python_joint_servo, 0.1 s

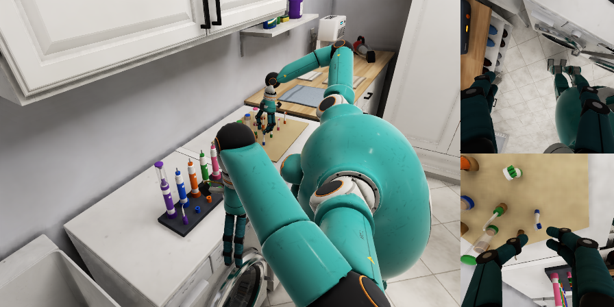R joints 64 121 -72 117 -62 54 43, 340 -469 104, 17 19 -97, -79 61 -2, 29, tips 0 -24 146, 12 23 147, -12 22 147. L joints 70 112 -20 136 -49 100 -34, 246 312 277, 0 1 -100, 0 -100 -1, 126, tips 0 75 145, 12 -74 147, -12 -74 147. Torso joints 465. Base. Camera 120 717 772, 27 -79 -55, -96 -27 -7
right.servo_j([1.126, 2.118, -1.255, 2.035, -1.085, 0.943, 0.749])
right.gripper.move(0.029)
right.move_thumb(0.000, -0.024, 0.146)
right.move_index(0.012, 0.023, 0.147)
right.move_middle(-0.012, 0.022, 0.147)
left.servo_j([1.215, 1.954, -0.347, 2.370, -0.863, 1.744, -0.597])
left.gripper.move(0.126)
left.move_thumb(0.000, 0.075, 0.145)
left.move_index(0.012, -0.074, 0.147)
left.move_middle(-0.012, -0.074, 0.147)
torso.move(0.465)
base.move(0.000, 0.000, 0.000)

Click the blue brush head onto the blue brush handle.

right.servo_j([1.119, 2.114, -1.262, 2.033, -1.088, 0.931, 0.745])
right.move_index(0.012, 0.022, 0.147)
right.move_middle(-0.012, 0.023, 0.147)
left.servo_j([1.215, 1.952, -0.347, 2.370, -0.864, 1.745, -0.596])
